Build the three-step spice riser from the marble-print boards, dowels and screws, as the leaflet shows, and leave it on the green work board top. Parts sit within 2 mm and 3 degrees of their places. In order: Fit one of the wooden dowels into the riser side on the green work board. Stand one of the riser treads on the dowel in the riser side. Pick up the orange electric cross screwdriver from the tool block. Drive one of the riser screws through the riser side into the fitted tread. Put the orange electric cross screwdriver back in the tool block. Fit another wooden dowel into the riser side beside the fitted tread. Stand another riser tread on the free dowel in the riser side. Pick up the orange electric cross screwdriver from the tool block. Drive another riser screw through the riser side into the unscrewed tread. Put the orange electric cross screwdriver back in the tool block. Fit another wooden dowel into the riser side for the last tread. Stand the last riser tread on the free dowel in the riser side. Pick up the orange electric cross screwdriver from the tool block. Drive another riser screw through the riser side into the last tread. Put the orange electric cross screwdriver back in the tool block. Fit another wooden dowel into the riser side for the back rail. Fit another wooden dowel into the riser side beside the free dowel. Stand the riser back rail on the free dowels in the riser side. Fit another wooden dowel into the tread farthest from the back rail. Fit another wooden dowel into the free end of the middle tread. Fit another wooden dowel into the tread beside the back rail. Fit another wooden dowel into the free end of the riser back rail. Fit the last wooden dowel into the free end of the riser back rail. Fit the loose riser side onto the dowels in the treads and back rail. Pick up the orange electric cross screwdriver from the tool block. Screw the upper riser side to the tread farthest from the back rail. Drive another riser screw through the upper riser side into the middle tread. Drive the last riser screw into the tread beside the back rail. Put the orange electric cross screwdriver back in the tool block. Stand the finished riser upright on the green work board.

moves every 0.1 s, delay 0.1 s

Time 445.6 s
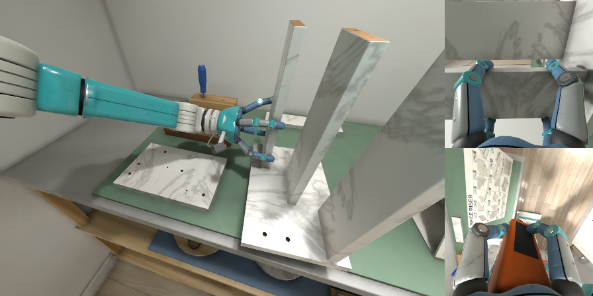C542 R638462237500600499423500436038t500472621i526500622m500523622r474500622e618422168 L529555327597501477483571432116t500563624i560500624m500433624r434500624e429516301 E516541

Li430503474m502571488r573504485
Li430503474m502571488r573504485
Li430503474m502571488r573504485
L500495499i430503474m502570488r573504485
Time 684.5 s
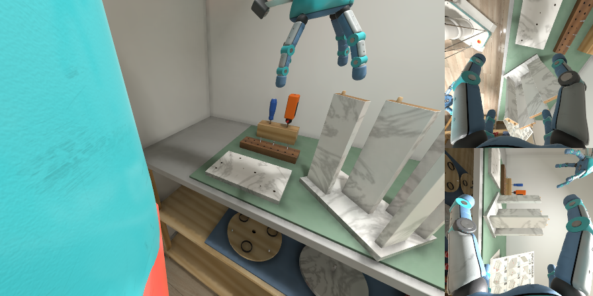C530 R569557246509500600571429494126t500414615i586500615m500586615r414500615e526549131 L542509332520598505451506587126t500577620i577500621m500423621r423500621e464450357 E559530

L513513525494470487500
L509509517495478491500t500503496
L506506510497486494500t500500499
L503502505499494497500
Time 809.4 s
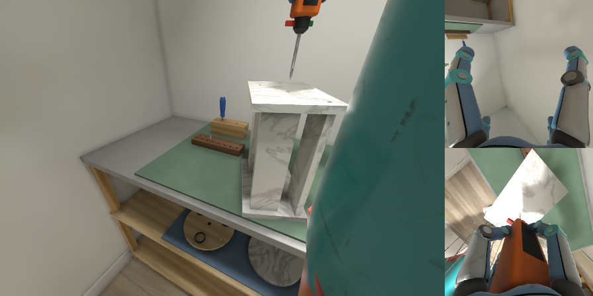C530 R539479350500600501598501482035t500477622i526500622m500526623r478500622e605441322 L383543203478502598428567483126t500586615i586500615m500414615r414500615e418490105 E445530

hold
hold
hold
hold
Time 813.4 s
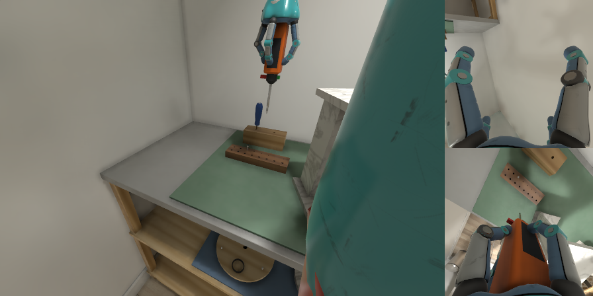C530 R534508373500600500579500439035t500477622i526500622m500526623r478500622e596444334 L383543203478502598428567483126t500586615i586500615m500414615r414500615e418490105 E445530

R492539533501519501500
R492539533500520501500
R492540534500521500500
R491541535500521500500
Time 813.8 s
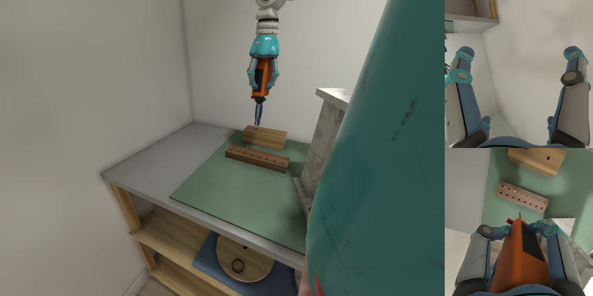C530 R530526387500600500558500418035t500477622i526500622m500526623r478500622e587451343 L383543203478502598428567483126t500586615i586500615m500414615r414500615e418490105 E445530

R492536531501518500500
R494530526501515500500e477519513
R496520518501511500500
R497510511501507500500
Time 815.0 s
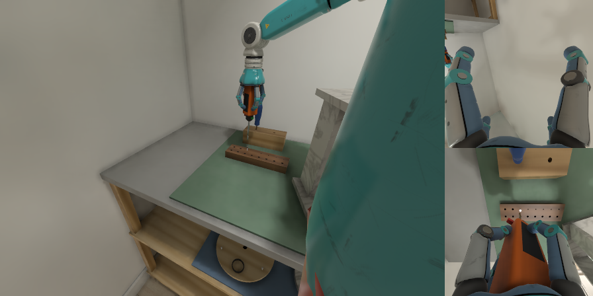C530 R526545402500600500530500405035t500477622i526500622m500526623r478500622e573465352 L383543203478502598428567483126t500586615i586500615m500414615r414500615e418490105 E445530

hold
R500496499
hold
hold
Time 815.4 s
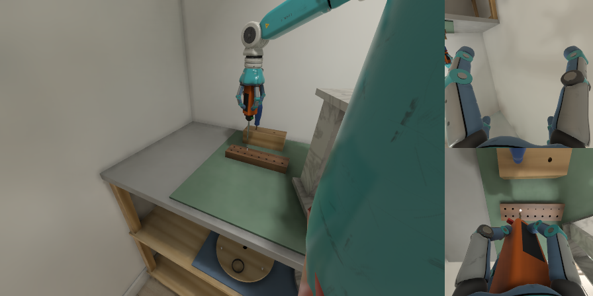C530 R526544402500600500530500405035t500477622i526500622m500526623r478500622e573465352 L383543203478502598428567483126t500586615i586500615m500414615r414500615e418490105 E445530

hold
R501500499
R502503499
R502508499
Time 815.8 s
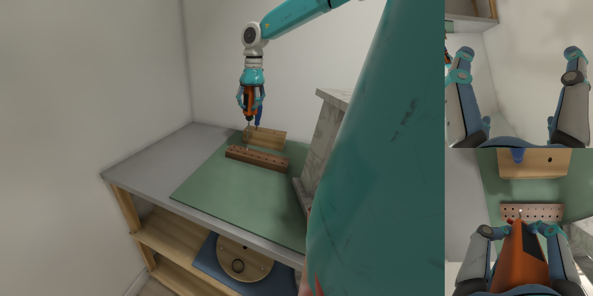C530 R526545402500600500530500405035t500477622i526500622m500526623r478500622e573465352 L383543203478502598428567483126t500586615i586500615m500414615r414500615e418490105 E445530

R503511499
R503512499
R502510499500499501500
R501508499
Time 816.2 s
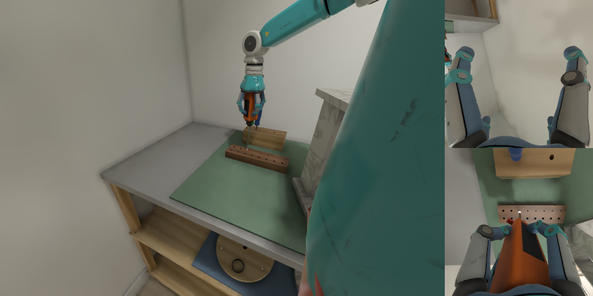C530 R527550402500600500531500405035t500477622i526500622m500526623r478500622e572467353 L383543203478502598428567483126t500586615i586500615m500414615r414500615e418490105 E445530

R501506499
R501504499
R501504500
hold
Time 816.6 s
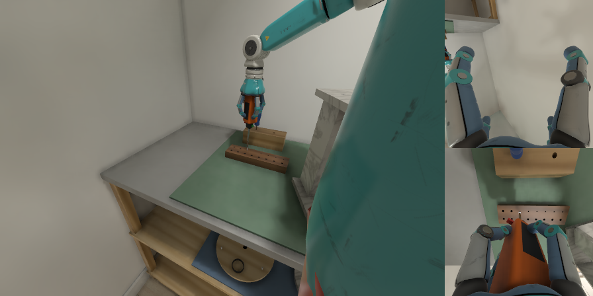C530 R527552402499600500531500405035t500477622i526500622m500526622r478500622e572468353 L383543203478502598428567483126t500586615i586500615m500414615r414500615e418491106 E445530

hold
hold
hold
hold
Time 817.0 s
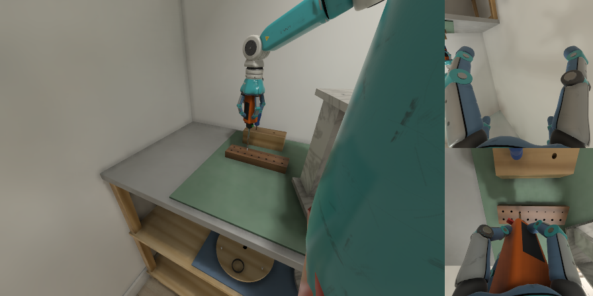C530 R527552402499600500531500405035t500477622i526500622m500526622r478500622e572468353 L383543203478502598428567483126t500586615i586500615m500414615r414500615e418491105 E445530

R500505499
R500506499
hold
hold
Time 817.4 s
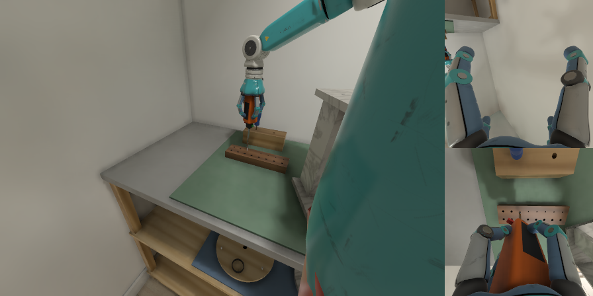C530 R527552402499600500531500405035t500477622i527500622m500526622r478500622e572468354 L383543203478502598428567483126t500586615i586500615m500414615r414500615e418491106 E445530

hold
R501506499500500500500
hold
hold
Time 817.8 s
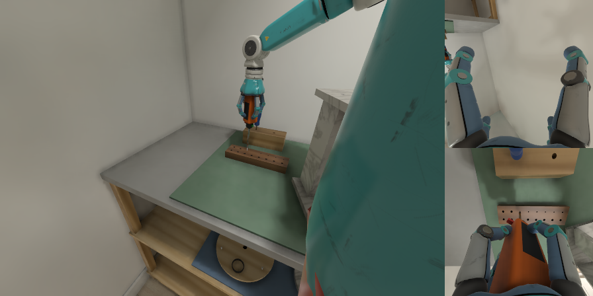C530 R527552402500600501531501405035t500477622i526500622m500526622r478500622e572468354 L383543203478502598428567483126t500586615i586500615m500414615r414500615e418491106 E445530

hold
R501500499
R501492499
R500483500
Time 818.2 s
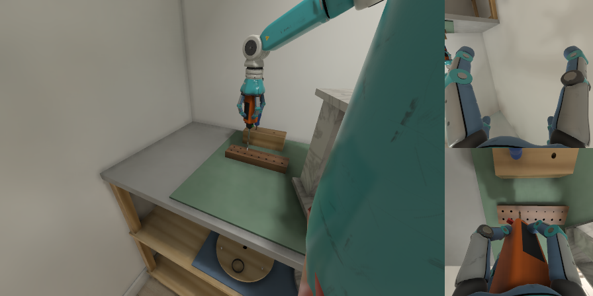C530 R527552402500600500531500405035t500477622i526500622m500526623r478500622e572468353 L383543203478502598428567483126t500586615i586500615m500414615r414500615e418490105 E445530

R500475500
R500474498
R500477499
R500486500
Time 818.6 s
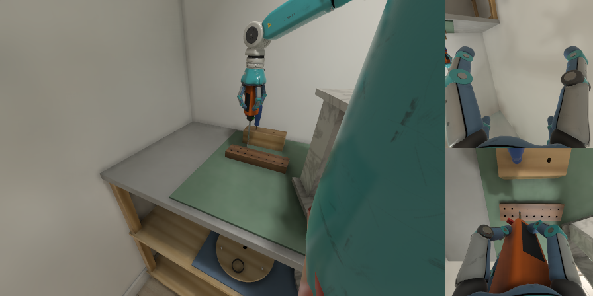C530 R527543402500600500531501405035t500477622i526500622m500526623r478500622e574464352 L383543203478502598428567483126t500586615i586500615m500414615r414500615e418490105 E445530

hold
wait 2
L501499499
hold
hold
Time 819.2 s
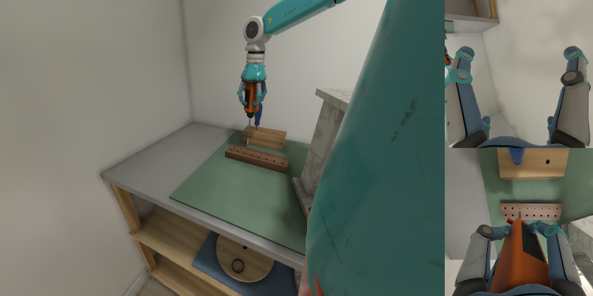C530 R527541402500600500531500405035t500477622i526500622m500526623r478500622e575463352 L383543203478502598428567483126t500586615i586500615m500414615r414500615e418490105 E445530

hold
hold
R501498500
hold
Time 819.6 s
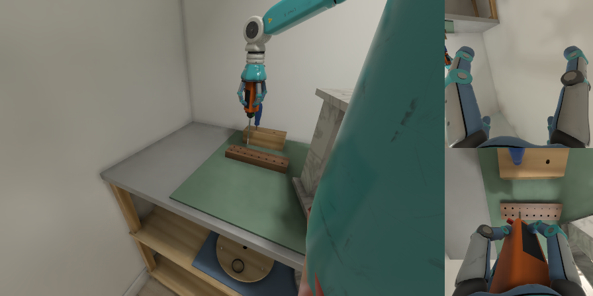C530 R527541402500600500531500405035t500477622i526500622m500526623r478500622e575463352 L383543203478502598428567483126t500586615i586500615m500414615r414500615e418490105 E445530

hold
R501498499
hold
hold
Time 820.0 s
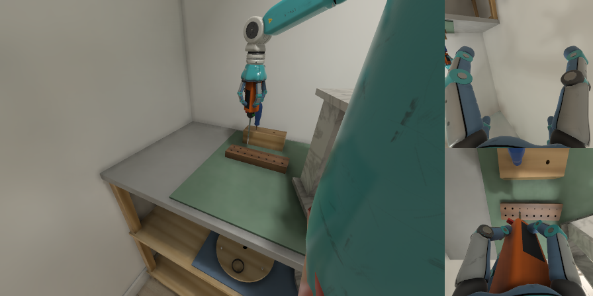C530 R527542402500600500531500405035t500477622i526500622m500526623r478500622e575463352 L383543203478502598428567483126t500586615i586500615m500414615r414500615e418490105 E445530

R507493503
R514487508
R525478516
R534471521
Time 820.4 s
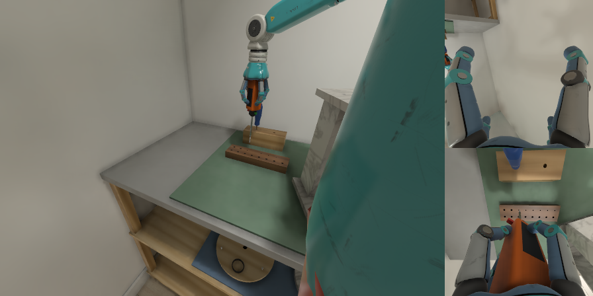C530 R530539404500600500531500405035t500477622i526500622m500526623r478500622e576462351 L383543203478502598428567483126t500586615i586500615m500414615r414500615e418490105 E445530

R538468523
R536470522
R528477517
R519483512
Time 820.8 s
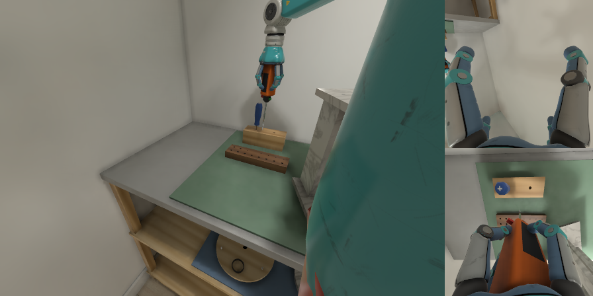C530 R545528413499600500531500405035t500477622i526500622m500526623r478500622e578460350 L383543203478502598428567483126t500586615i586500615m500414615r414500615e418490105 E445530

R509491505
hold
hold
hold
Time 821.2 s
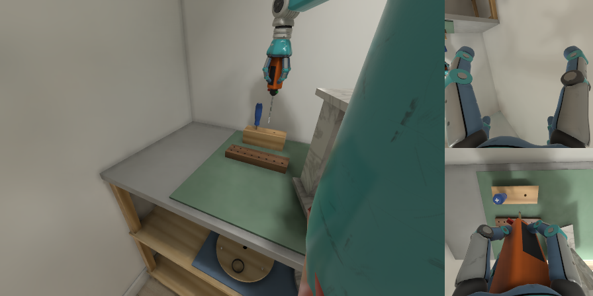C530 R550524416499600500531500405035t500477622i526500622m500526623r478500622e578460350 L383543203478502598428567483126t500586615i586500615m500414615r414500615e418490105 E445530

R501498499 B498500498
B493500488
R502497499 L501498499 B485500473
R505496498 L502497499 B477500457
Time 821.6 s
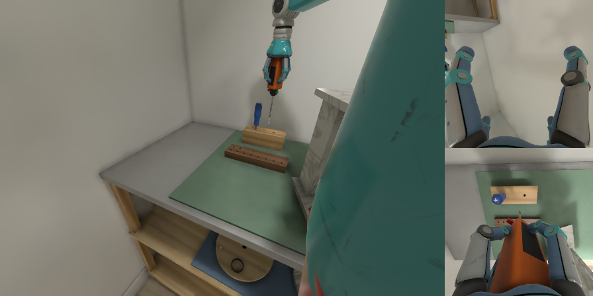C530 R550524416500600500531500405035t500477622i526500622m500526623r478500622e579460349 L384543203478502598428567483126t500586615i586500615m500414615r414500615e419490105 E445530

R506496497 B470500444
R504497497 L502499499 B464499432
B460499422
R500498500500501500500 L500499501 B458499411
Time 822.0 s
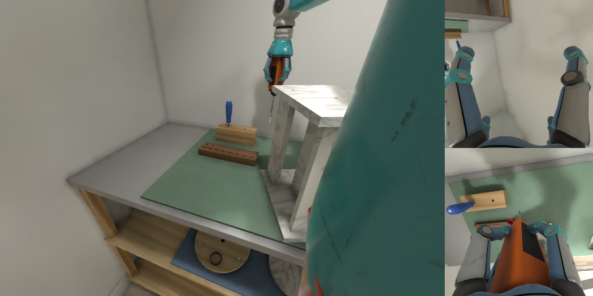C530 R551524416500600500531500405035t500477622i526500622m500526623r478500622e578460350 L383543203478502598428567483126t500586615i586500615m500414615r414500615e418491105 E445530

R502497499 B457499404
B458498403
B460497402
R500498500 B465496408
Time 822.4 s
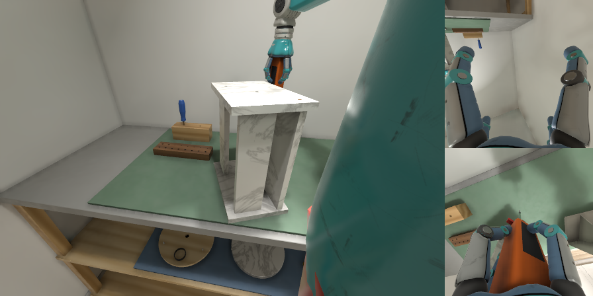C530 R551524416500600500530500405035t500477622i526500622m500526623r478500622e578459350 L383543203478502598428567483126t500586615i586500615m500414615r414500615e418491105 E445530

B471496415
B479495428
R497498501 B485495442
L499500500 B493495462
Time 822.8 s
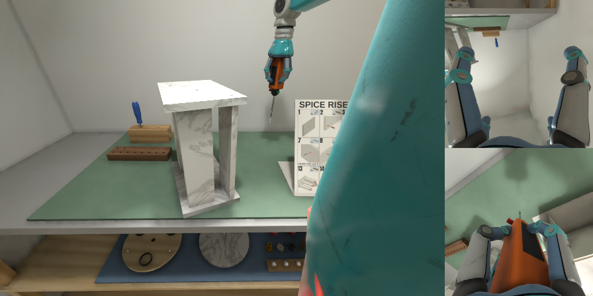C530 R551524416499600500530500405035t500477622i526500622m500526623r478500622e578460350 L383543203478502598428567483126t500586615i586500615m500414615r414500615e417491106 E445530

R497498500 L499500499
R497498500 L498500499
R496498500500499500500 L499500498
hold
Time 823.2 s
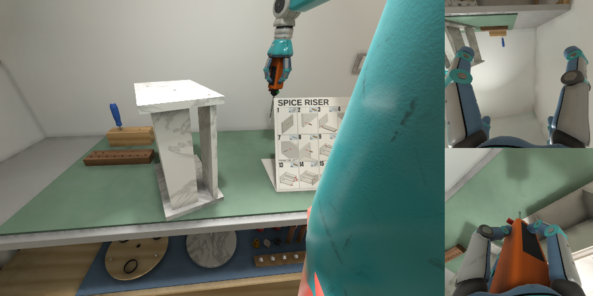C530 R550524416500600500530500405035t500477622i526500622m500526623r478500622e579460349 L383543203478502598428567483126t500586615i586500615m500414615r414500615e418491105 E445530

hold
hold
hold
hold
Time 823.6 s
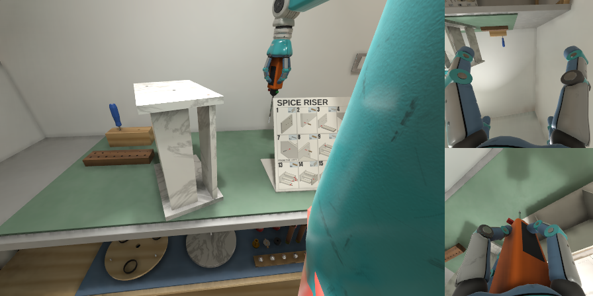C530 R550524416499600500531500405035t500477622i526500622m500526623r478500622e578460350 L383543203478502598428567483126t500586615i586500615m500414615r414500615e418491105 E445530

hold
R496497496500502500500 B500500500
R488498492500504500500
R477498484500507500500
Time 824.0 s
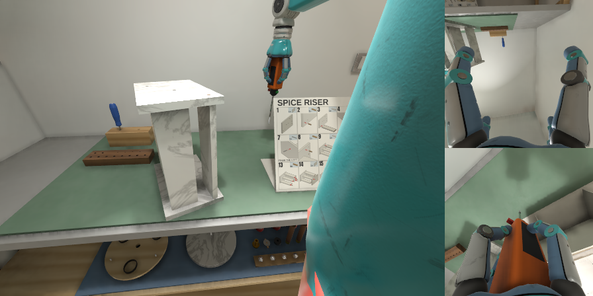C530 R549524416499600500530500405035t500477622i526500622m500526623r478500622e578460350 L383543203478502598428567483126t500586615i586500615m500414615r414500615e418491105 E445530

R467497477500511500500
R461497471500513500500
R461495469499514500500
R461487468499514501500
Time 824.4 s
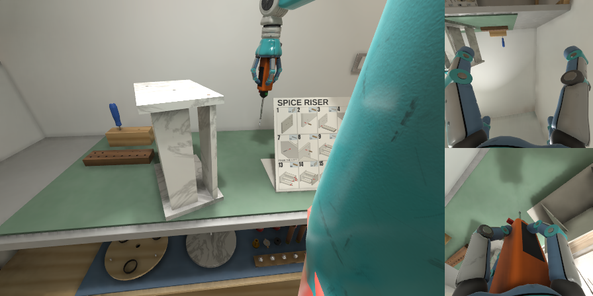C530 R537524407500600500516500401035t500477622i526500622m500526623r478500622e579458349 L383543203478502598428567483126t500586615i586500615m500414615r414500615e418491105 E445530

R464479469499514501500
R471469472500512500500
R476462474500511500500
R480458476499510500500
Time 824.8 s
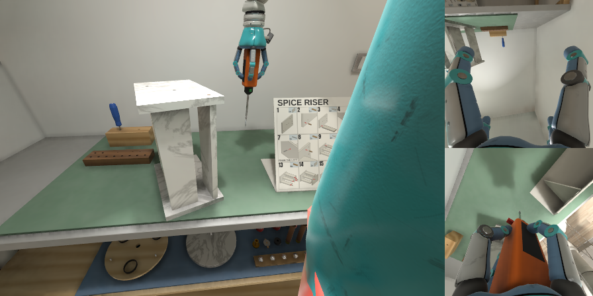C530 R521516394500600501496501400035t500477622i526500622m500526623r478500622e578455349 L383543203478502598428567483126t500586615i586500615m500414615r414500615e418491105 E445530

R481456476499510500500
R480454474499510501500
R480452472499510501500
R482452472499510500500
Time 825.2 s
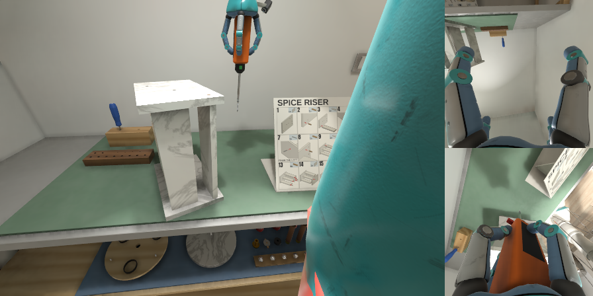C530 R512498384499600500481500402035t500477622i526500622m500526623r478500622e576452349 L383543203478502598428567483126t500586615i586500615m500414615r414500615e418491105 E445530

R484454473499510500500
R484458470499511500500e486488501
R483461466500512500500
R482469460500514500500
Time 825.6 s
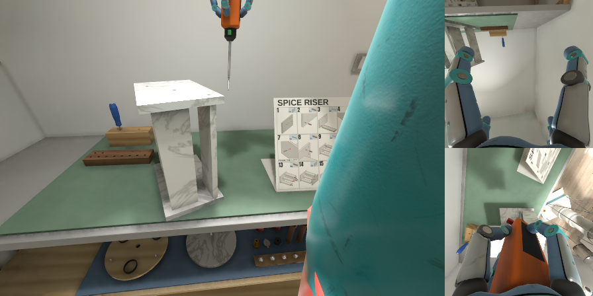C530 R505479372499600500466500406035t500477622i526500622m500526623r478500622e571448350 L383543203478502598428567483126t500586615i586500615m500414615r414500615e418491105 E445530

R483479457499515500500
R485488457499516499500
R487493459499516500500
R491495468499512500500
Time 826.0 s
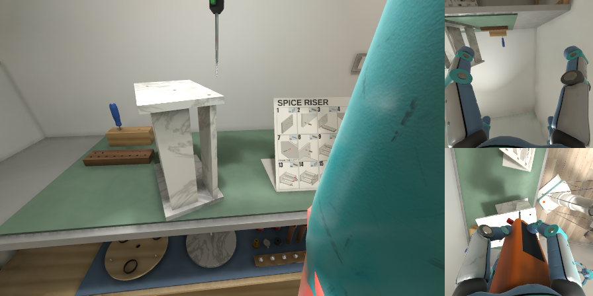C530 R497470354500600501446501416035t500477622i526500622m500526623r478500622e564445350 L383543203478502598428567483126t500586615i586500615m500414615r414500615e418491105 E445530

R495496480499507500500
R499498491
R500499498500501500500
R501498500
